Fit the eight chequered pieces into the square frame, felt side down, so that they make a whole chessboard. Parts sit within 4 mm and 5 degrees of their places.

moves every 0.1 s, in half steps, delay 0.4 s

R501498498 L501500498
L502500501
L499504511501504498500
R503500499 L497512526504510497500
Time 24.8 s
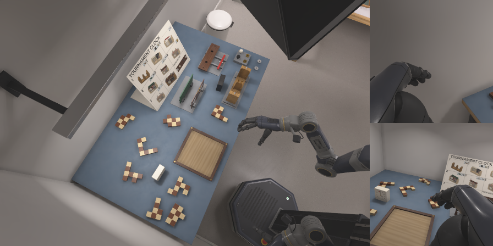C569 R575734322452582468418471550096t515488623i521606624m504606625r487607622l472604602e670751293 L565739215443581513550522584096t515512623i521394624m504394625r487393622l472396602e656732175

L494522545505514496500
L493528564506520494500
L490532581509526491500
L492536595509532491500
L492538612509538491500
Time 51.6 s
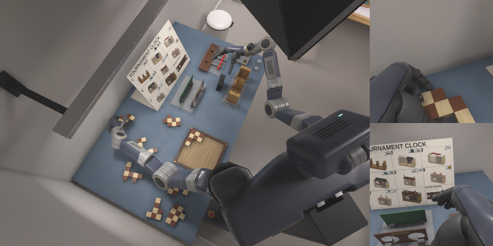C569 R550737420452577458434500575096t515488623i521606624m504606625r487607622l472604602e613738359 L414797364527583549588500452032t515486624i515421626m506457574r490460566l479461560e483739279

Lt501482497i502518496m500500497r500500497l501500497
Lt501479496i502520495m500500497
Lt502477495i503521495m500500497r500500497l501499497
Lm500500497r500500497
L504488497m500500497l500500498
L504478497t502479496i502521495m500500497r500500497l500500498
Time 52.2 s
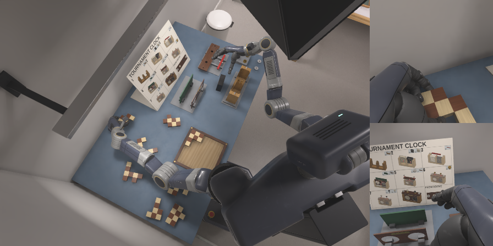C569 R550737420452576458434500575096t515488623i521606624m504606625r487607622l472604602e613738359 L413797364527583549588500452028t515484624i515425625m506457572r490460564l479461558e482739279

L503470499e492496489
L503466499m500500497r500499497l500499498
L503470499
L503480499m500500497l500499498
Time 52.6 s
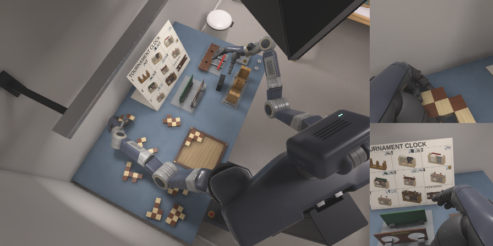C569 R550737420452576458434500575096t515488623i521606624m504606625r487607622l472604602e613738359 L414796364527583549588500452028t515483624i516425625m506457568r490460561l479460555e483739278

L503490499m500499498r500499498
hold
hold
R511484501 L508480498m500499499r499498499
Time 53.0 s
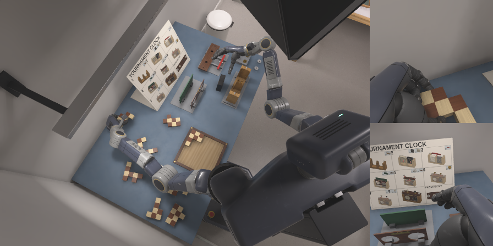C569 R550737420452576458434500575096t515488623i521606624m504606625r487607622l472604602e613738359 L414790364527583549588500452028t515484624i515425625m506457565r490459558l478459553e482739275

R518468505 L517462498
R528450511 L538452498
R536440513 L560450498500498500500
R543434517 L578456499
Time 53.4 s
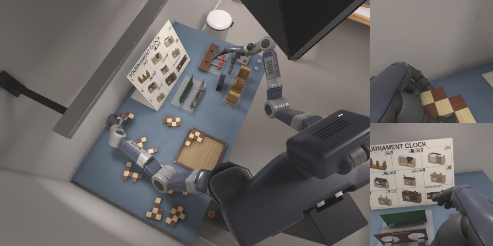C569 R550737420452576457434500575096t515488623i521606624m504606625r487607622l472604602e613737359 L414789364527583549588500452028t515484624i515425625m506456563r490458556l478459551e482739275

R549432519 L590466498500498500500
R549430522 L594476498e548534478
R549432522 L596482499498498499500e551532482
R545438518 L598486499e555532487
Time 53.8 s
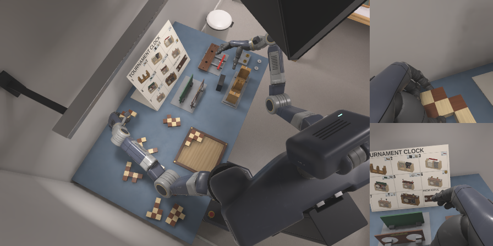C569 R556726422451577458434500575096t515488623i521606624m504606625r487607622l472604602e615731365 L423779364526583550588500453029t515484624i515425625m506455563r490457556l478459551e488745268

R542446516 L598490499501498498500e559530491
R535456512 L598492499501498498500
R523468508 L598494499500498500500
R512484502 L598498499
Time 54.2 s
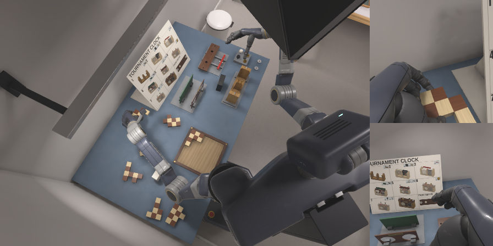C569 R566712427451576458434500575096t515488623i521606624m504606625r487607622l472604602e618721372 L443774364525583550589500455029t515484624i515425625m506455563r490457556l478459551e500753264

L595500497500498500500
R501498498 L590500498
L580498500498498499500
L560498498
